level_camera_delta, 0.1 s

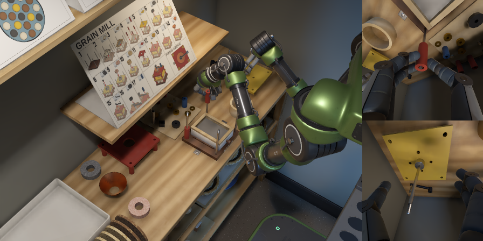R 329 1285 1450, -16 93 32, -63 15 -76, 115, tips 0 -67 145, 12 65 147, -12 65 147. L 122 1265 1238, 3 94 33, -100 5 -7, 11, tips 0 15 144, 12 -13 146, -12 -14 146. Base. Camera 1427, 1 76 65, 100 -1 0

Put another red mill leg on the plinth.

R500500500500500500500t500500500m500500500 L500547500500500500489t500494497i500504499m500506497 B500500500
